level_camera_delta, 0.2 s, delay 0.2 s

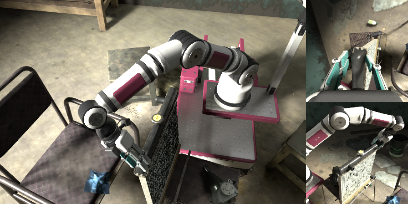R -57 805 410, 49 85 -18, -80 52 29, 48. Camera 1696, -1 77 64, 100 1 0

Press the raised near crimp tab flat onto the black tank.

R499504500500500501495
